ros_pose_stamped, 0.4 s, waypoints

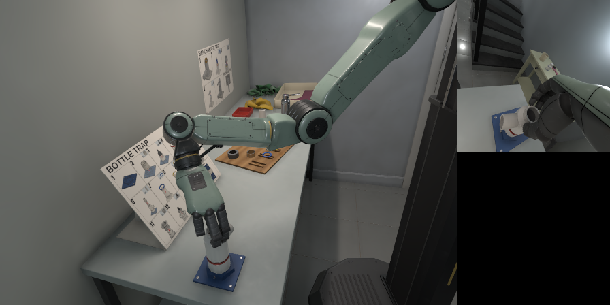R 606 283 142, 0 0 -100, -44 90 0, 41, tips 19 26 149, 31 86 150, 8 86 149, -14 49 79. Base. Camera 487 779 617, 11 -88 -47, -99 -7 -10
pose: {position: {x: 0.6057, y: 0.2829, z: 0.1416}, orientation: {x: 0.228, y: -0.974, z: -0.002, w: 0.001}}
gripper: {position: 0.0413}
thumb: {thumb_x: 0.0195, thumb_y: 0.0260, thumb_z: 0.1488}
index: {index_x: 0.0307, index_y: 0.0864, index_z: 0.1497}
middle: {middle_x: 0.0082, middle_y: 0.0863, middle_z: 0.1493}
ring: {ring_x: -0.0136, ring_y: 0.0487, ring_z: 0.0794}
base: {forward: 0.0000, left: 0.0000, turn_left: 0.000}

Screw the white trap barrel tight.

pose: {position: {x: 0.6059, y: 0.2829, z: 0.1409}, orientation: {x: 0.117, y: -0.993, z: -0.002, w: 0.000}}
gripper: {position: 0.0200}
thumb: {thumb_x: 0.0209, thumb_y: 0.0426, thumb_z: 0.1449}
index: {index_x: 0.0301, index_y: 0.0784, index_z: 0.1482}
middle: {middle_x: 0.0082, middle_y: 0.0795, middle_z: 0.1475}
ring: {ring_x: -0.0136, ring_y: 0.0487, ring_z: 0.0764}
